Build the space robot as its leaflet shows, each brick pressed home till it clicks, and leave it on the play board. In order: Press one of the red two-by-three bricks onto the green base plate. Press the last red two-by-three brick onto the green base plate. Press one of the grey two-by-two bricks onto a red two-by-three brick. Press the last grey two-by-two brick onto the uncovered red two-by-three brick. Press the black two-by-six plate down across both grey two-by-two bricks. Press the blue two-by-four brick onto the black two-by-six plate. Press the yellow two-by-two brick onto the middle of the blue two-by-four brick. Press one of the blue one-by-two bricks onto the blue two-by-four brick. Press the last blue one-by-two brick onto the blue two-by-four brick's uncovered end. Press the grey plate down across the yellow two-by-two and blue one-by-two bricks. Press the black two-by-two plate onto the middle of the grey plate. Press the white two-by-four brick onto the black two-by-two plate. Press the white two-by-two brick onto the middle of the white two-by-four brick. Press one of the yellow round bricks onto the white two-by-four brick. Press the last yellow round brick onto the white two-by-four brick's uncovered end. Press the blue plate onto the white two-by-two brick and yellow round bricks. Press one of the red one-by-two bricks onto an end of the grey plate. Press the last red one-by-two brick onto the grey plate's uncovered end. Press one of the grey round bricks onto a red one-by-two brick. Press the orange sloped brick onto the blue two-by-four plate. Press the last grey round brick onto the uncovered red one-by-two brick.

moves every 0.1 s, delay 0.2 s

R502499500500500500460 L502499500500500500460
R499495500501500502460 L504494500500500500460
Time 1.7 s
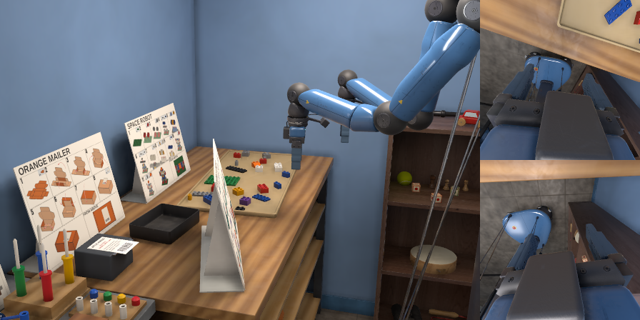C517 R602632760500600500515500599094e654597704 L546632674500600500515500599094e606582623

R495488500503500504460 L509487499500500500460
R490475498506500507500 L517475497501500501500
R484462496510500510464 L525462495502500502464
R481455495511500512500 L528455495505500506500
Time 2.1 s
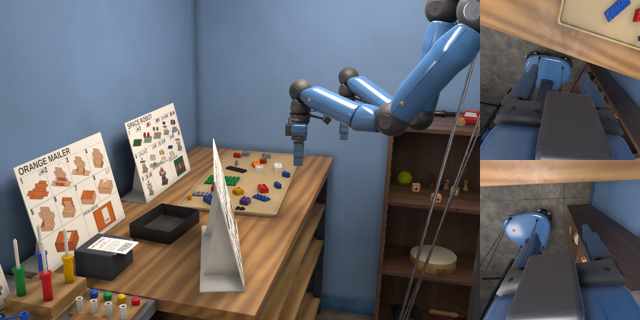C517 R599626759494600505516496599065e655598703 L549626674499600501515499599065e609583621

R480453496510500513500 L527455497511500512500
R481455496509500513500 L525457498514500514500
R483460496507499512500 L523460497513500513500
R486467496506499510500 L520466498511500510500
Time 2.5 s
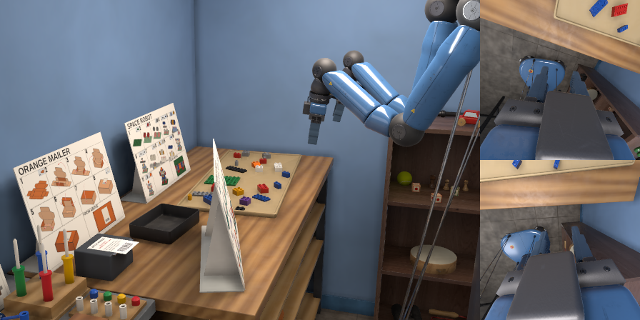C517 R591606757477595521518483597044e653597703 L560607672484597516516487598044e619590614

R491477498504500507500 L514477499507500506500
R495487499502500504500 L509486500504500503500
R499494500
hold
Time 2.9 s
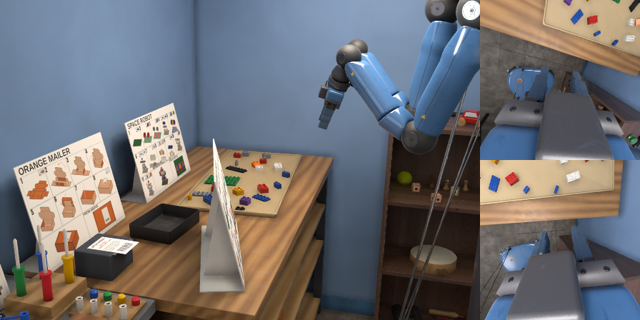C517 R586596756467590527519478596044e651597704 L566596671474593527518477596044e624593611

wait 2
R502501500
R502506500e501506499 L502505500e501506499
R502513501e500513500 L502512500e501514499
R501519501e500519500 L502519501e501520499
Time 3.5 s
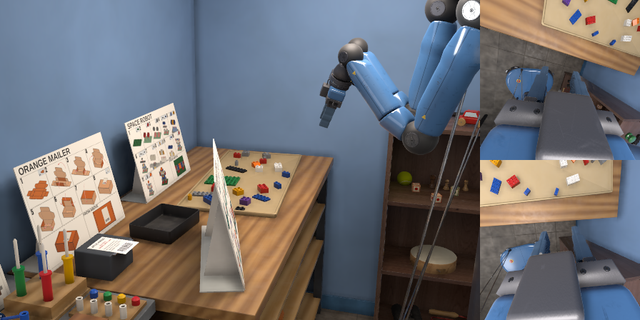C517 R586596756467590527519478596044e651598704 L566596671474592528518477596044e625593610

R499524500e502521498 L500524501e502522498
R499524500e502521498 L499524500e502522498
R499522500e501521499 L499522500e501521499
R500519499e500520500 L500520500e500520500
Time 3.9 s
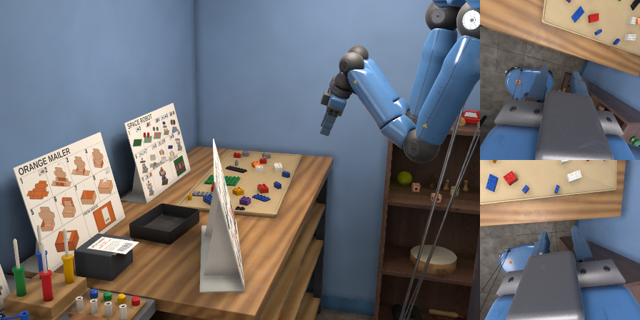C517 R586604756466590527519479596044e652604703 L567604671474593527518477596044e625600610

R501518499e500520500 L501519500e500520500
R501518500e499520501 L501517500e500520500
R500519501e499520501 L500518500e500520500
R500519500e500520500 L500520500e500520500
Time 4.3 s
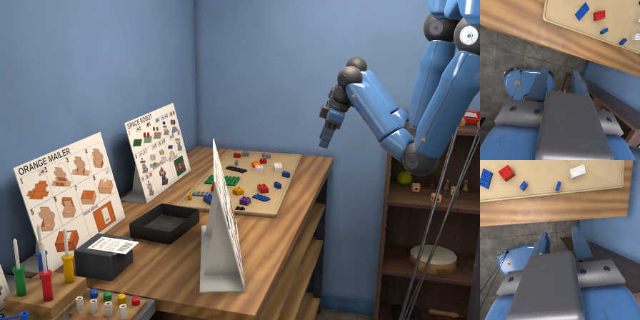C517 R586615756466590527519478596044e652615703 L567615671474593528518477596044e625611610

R500518500e500520500 L500519500e500520500
R500517500e499519501 L500516500e499519501
R500513500e496519503 L500512500e497518503
Re496512503 L500506500e498511502
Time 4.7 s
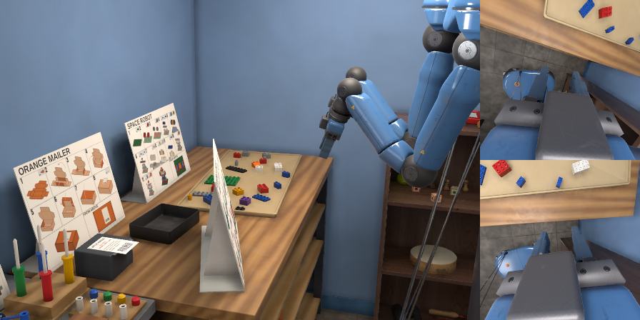C517 R586623756466590527519478596044e652624703 L567623671474593527518477596044e625620610

hold
hold
R501501499
hold
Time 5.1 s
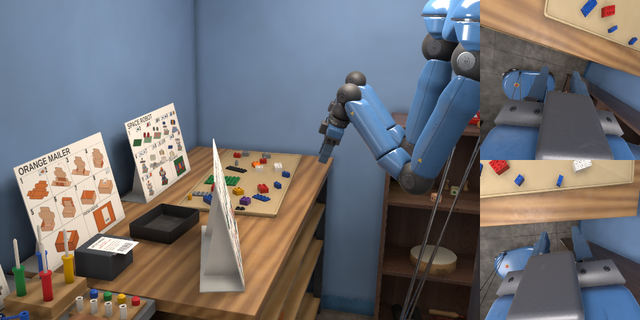C517 R586625756466590527519478596044e651627704 L567625671474592528518477596044e624623611

hold
B502498500
B507493500
B513488500
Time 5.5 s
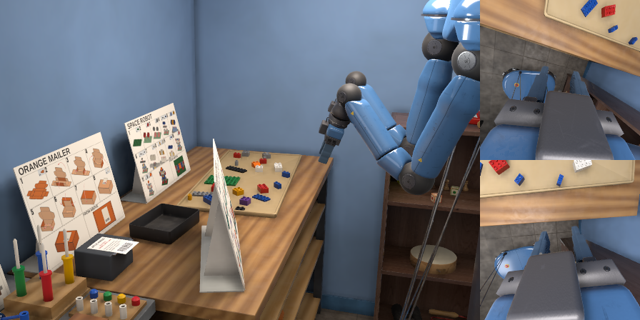C517 R586625756466590527519478596044e651627704 L567625671474593528518477596044e624623611

B519483499
B524477499
B529473499
B532470499
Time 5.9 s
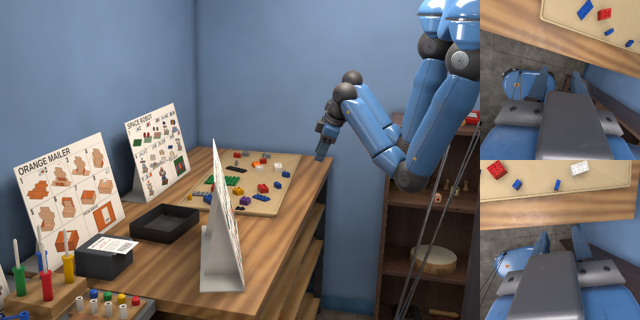C517 R581625763466590527519478596044e645627713 L562625678474592528518477595044e618623619

B534468499
B536466499
B537466499
B537466499
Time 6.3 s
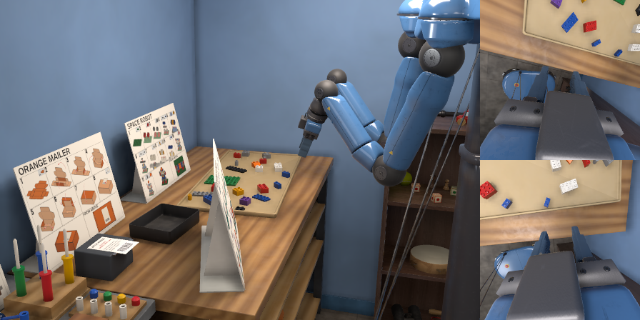C517 R569626779467590527519478596044e632627729 L549626694474593528519477595044e605623636

B536467499
B533469499
B530472499
B526475499
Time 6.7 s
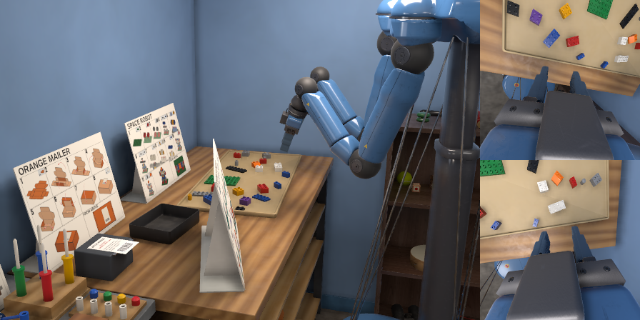C517 R555626797467590527520479596044e619627746 L535626712474593528519477595044e591623653

B522480500
B516485500
B511490500
hold
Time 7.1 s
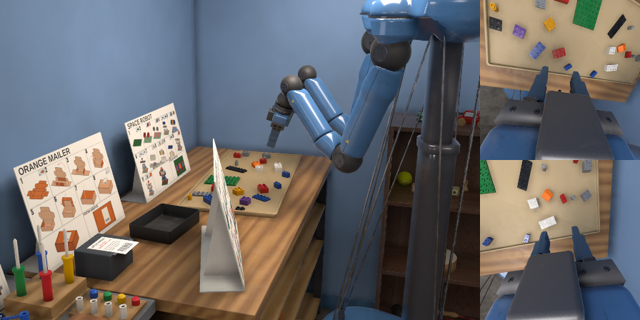C517 R546626809467590527520479596044e611627757 L526626724474593527519477595044e583623664

hold
hold
hold
hold
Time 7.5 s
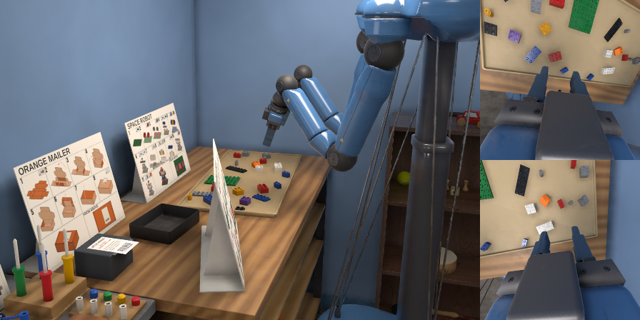C517 R545626811467590527520479596044e610627758 L525626726474593528519477595044e582623665

hold
hold
hold
hold
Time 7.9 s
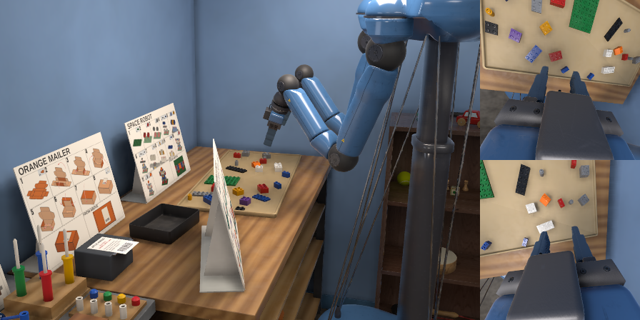C517 R545626811467590527520479596044e610627758 L525626726474593528519477595044e582623665

R498504490497503501500 L493500494499500501500
R494510479493508501500 L483501488498500501500
R489519465488513500500 L470502478497499501500
R485525453485518500500 L459502470495499501500
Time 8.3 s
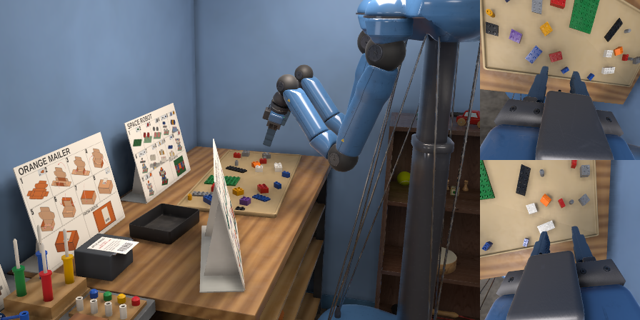C517 R544627808467591525524482596044e611627756 L523626724473593527519478596044e581622665

R483528446484521499500 L453502466494499500500
R483529444484522497500 L453503466494499499500
R485529444485523495500 L458502469495499499500
R485529445487524494500 L466501475495499499500
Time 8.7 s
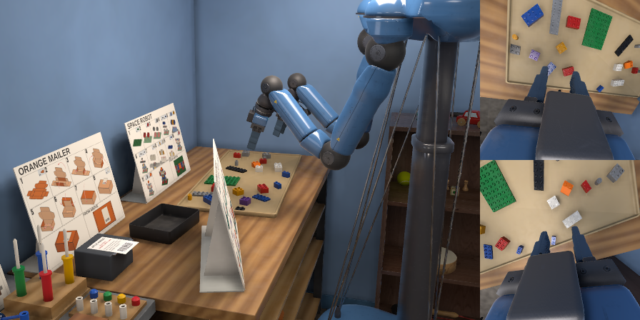C517 R537638787473595513550502587044e613628752 L504627711473594520518485597044e571619663

R485529446489524492500 L477501483
R485529446491524491500 L486501490498500500500
R485528446493524490500 L494500495
R485527447496524490500
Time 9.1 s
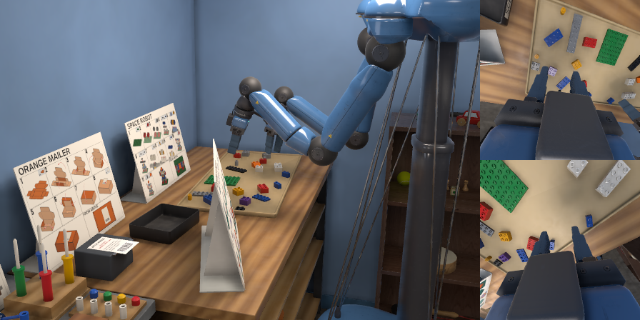C517 R530651763487599504578508562044e609627750 L491628702475596514517490598044e564617663

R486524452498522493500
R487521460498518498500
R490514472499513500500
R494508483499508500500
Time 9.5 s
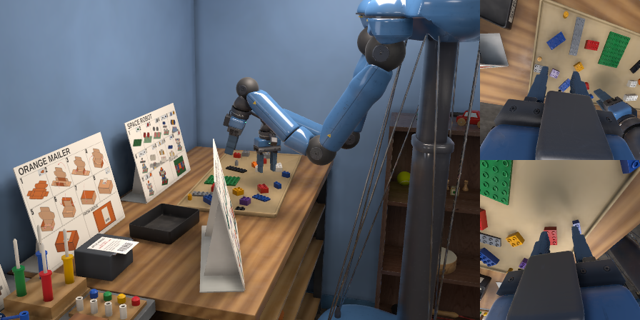C517 R524663741500600501595500532044e600626747 L490628701474596513517491598044e564616663

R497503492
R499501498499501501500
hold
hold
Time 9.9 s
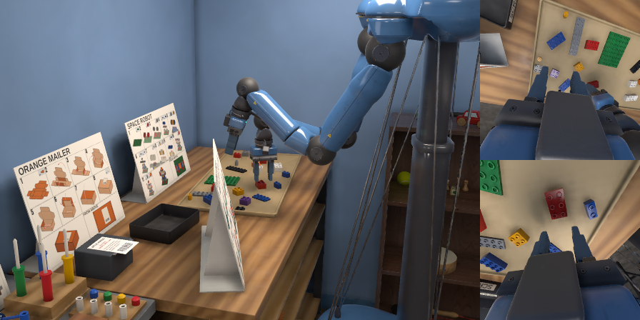C517 R522666735501600500598499522044e599625745 L490628701474596513517491598044e564616663

R499498507
R498497515
R496495522500499500500
R496495526
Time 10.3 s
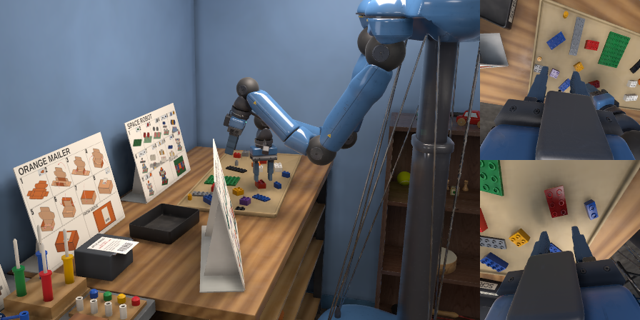C517 R522666736500600500598500522044e599625746 L490628701474596513517491598044e564616663

R497496521
R499497513
R500498506
hold
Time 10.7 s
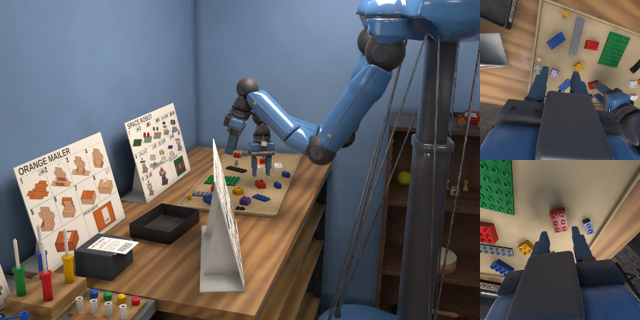C517 R520664747500600499597500523044e598625748 L490628701474596513517491598044e564616663

hold
hold
R500502500 L500501500
R500505500e500505500 L500505500e499505501
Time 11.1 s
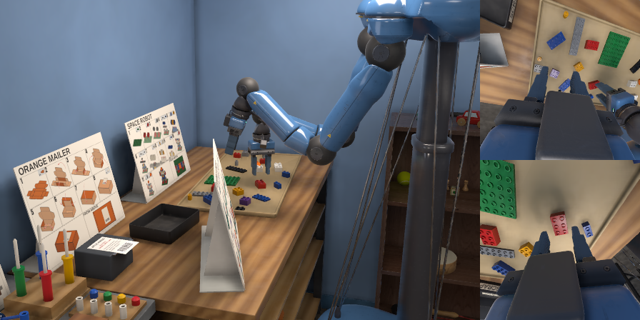C517 R520664748500600500597500523044e598625748 L490628701474596513517491598044e564616663

R500507500e500509500 L500508500e498508501
R500505500e500507500 L500505500e498506501
hold
hold
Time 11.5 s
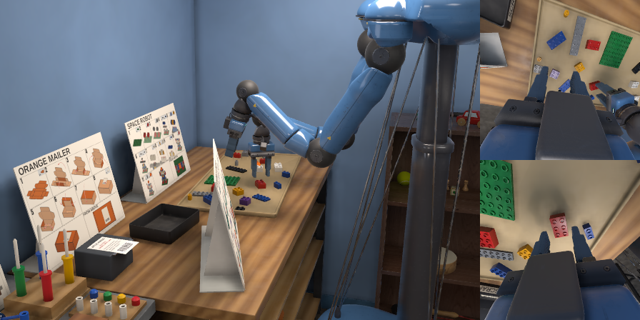C517 R520667748500600500597500523044e598628748 L490630701475596513517491598044e564619663

R500510500501498500500
R500520501
R500520500500499500500
R500516500
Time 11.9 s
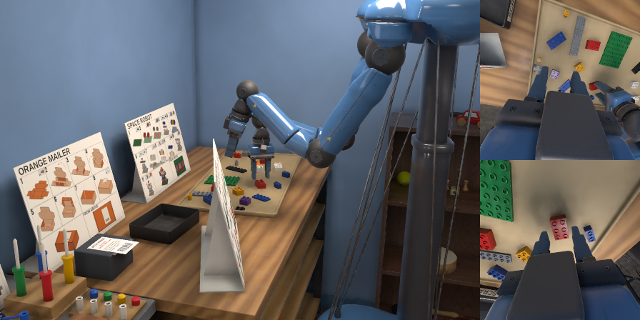C517 R520671748500600501597500524044e598628748 L490630701474596513517491598044e564619663

R500509500
hold
hold
R501500500500500500460
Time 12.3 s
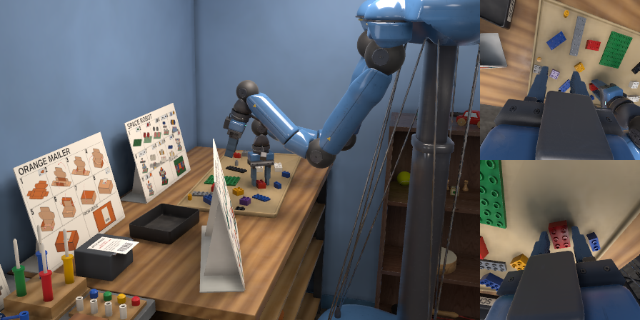C517 R520675748500600500597500525044e599628748 L490630701474596513517491598044e564619663

R500500500500500500460
R500500500500500500460
hold
R500500500500500500460
R500499500500500500469
hold
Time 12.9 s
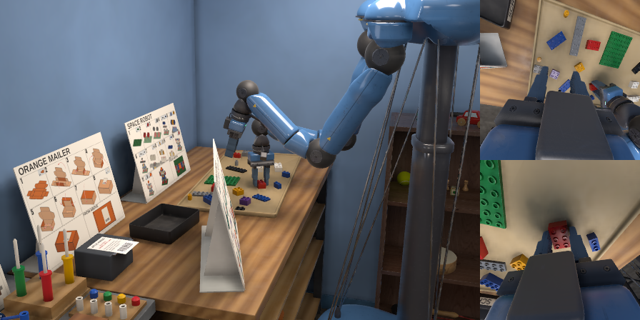C517 R520676748500600500597500525031e599628748 L490630701474596513517491598044e564619663

hold
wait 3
R499492501
R495484502500502500500
R481485508500509500500
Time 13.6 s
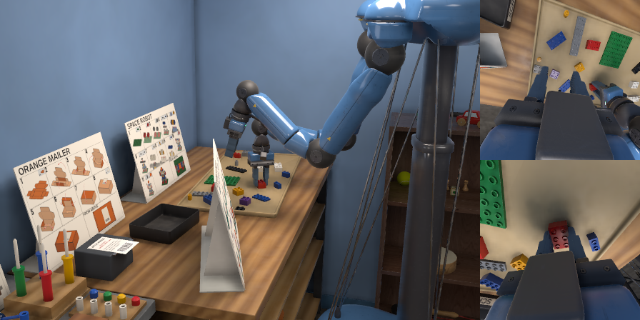C517 R520675748500600500597500525030e599628748 L490630701474596513517491598044e564619663

R465491514500516500500
R453495519500520500500
R448496522500522500500
R454497519500520501500
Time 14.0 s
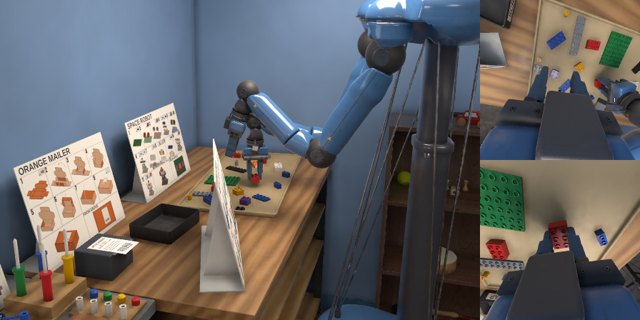C517 R509670752500600500600500508030e585623750 L490630701474596513517491598044e564619663

R464499515500516501500
R480504508501510501500
R492508503
R499507500500501501500
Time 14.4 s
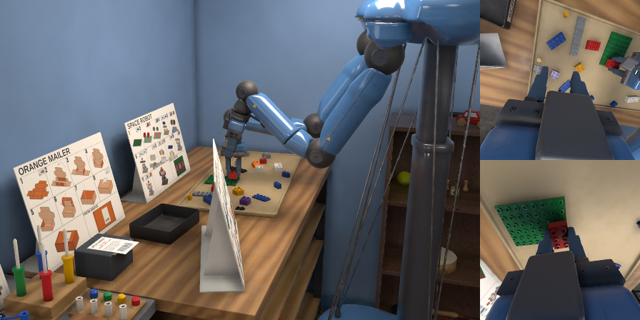C517 R490669760501600500598499480030e569614753 L490630701474596513517491598044e564619663

hold
hold
hold
R500501500
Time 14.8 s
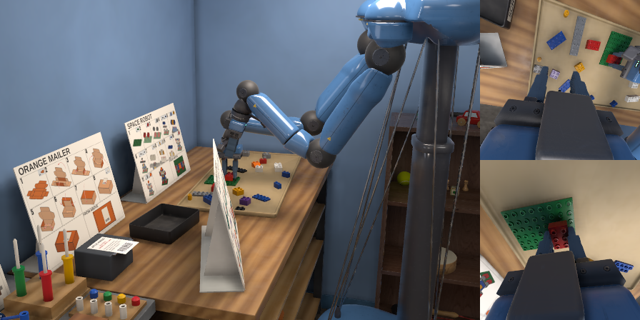C517 R490672761500600500598500478030e569614753 L490630701474596513517491598044e564619663

R499502500
R499502500
R500501500
R501501500
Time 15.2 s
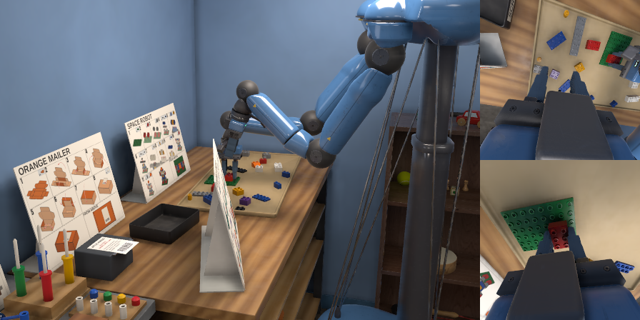C517 R489672761500600500598500478030e569614753 L490630701474596513517491598044e564619663

R501502500
R500504500
R500505500
R500508500
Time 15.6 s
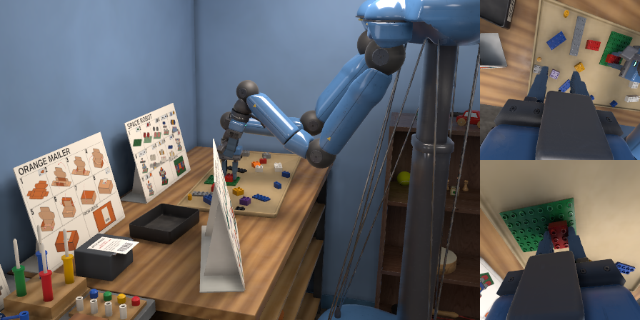C517 R489673761500600500598500478030e569614753 L490630701474596513517491598044e564619663

R500511500
R500510500
hold
hold
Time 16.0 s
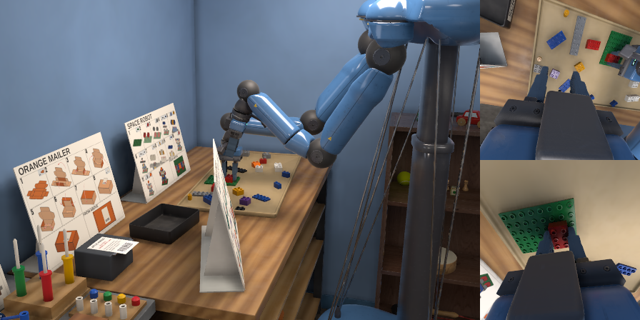C517 R489674761500600500598500478030e569614753 L491630701474596513517491598044e564619663

R501498500
R501488500500499500500
R502476500500494500500
R508473500500487500500
R517482499500472500500
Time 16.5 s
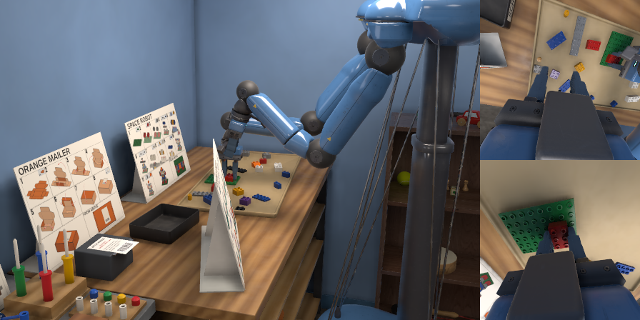C517 R490672761500600500598500479030e569615753 L490630701474596513517491598044e564619663

R525494499500457499500
R528503500500450499500
R529507500500448500500
R529510500500447500500
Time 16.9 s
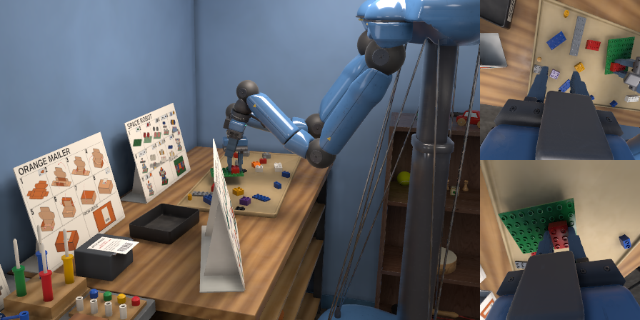C517 R498665760500600500595500530030e578620753 L490630701474596513517491598044e564619663

R528511500500449499500
R524509500500456499500
R519509499500466500500
R511511499500479500500
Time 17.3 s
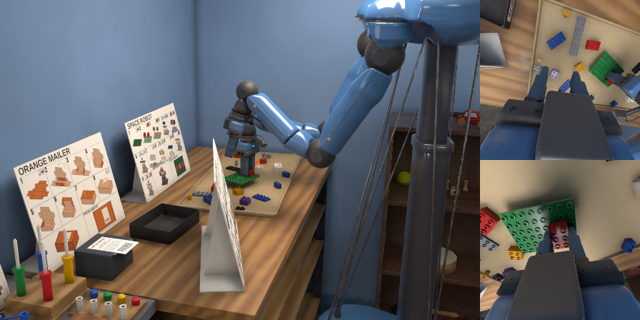C517 R510669760500600500547500588030e589625752 L490630701474596513517491598044e564619663

R504513500500491500500
R501509500
hold
R501500500500500500500
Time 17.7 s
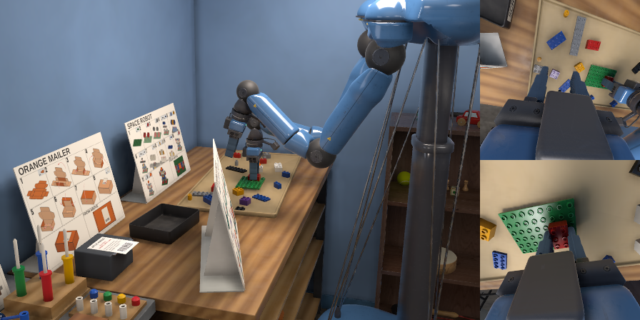C517 R514674760500600500522500598030e593626752 L490630701474596513517491598044e564619663

hold
R500500500
R500500500500500500513
hold
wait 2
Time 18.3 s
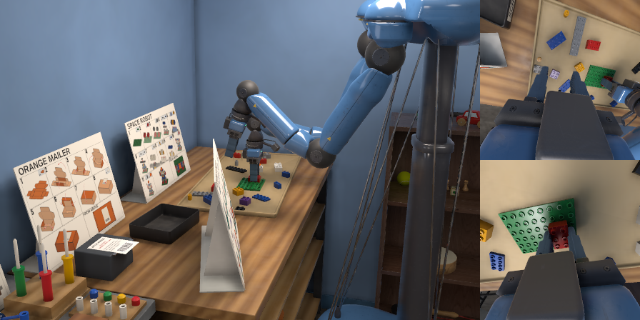C517 R514674760500600500522500598033e593626752 L490630701474596513517491598044e564619663

R500498500
R500491500
R499483499500501500500
R495481496500507500500
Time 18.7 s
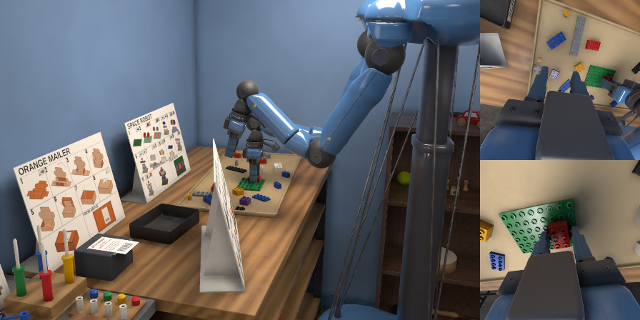C517 R514672760500600500522500598043e593626752 L490630701474596513517491598044e564619663

R488484492500515500500
R476492486500527500500
R466498481500539500500
R461500477500545500500
